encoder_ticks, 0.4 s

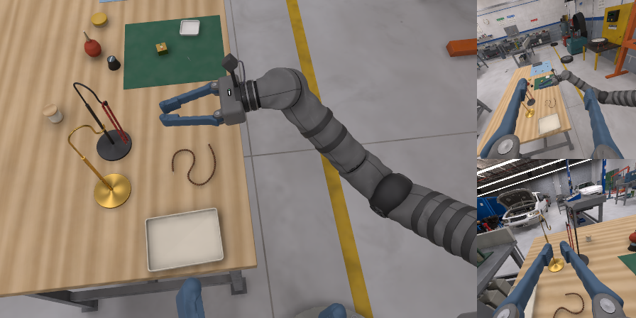R joints 47 4 -13 77 -132 68 -57, 756 4 1104, 55 82 -15, 82 -57 -8, 16. L joints 97 49 -15 139 -121 114 -6, 328 139 1423, 71 -64 -29, -70 -62 -36, 124. Camera 316 167 1791, 34 -27 -90, -66 -75 -3
2582,2097,1904,2928,550,2818,1405,16,3152,2602,1877,3627,671,3347,1975,124

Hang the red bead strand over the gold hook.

2672,1991,1920,2673,544,2642,1317,16,3151,2602,1878,3627,671,3346,1975,124
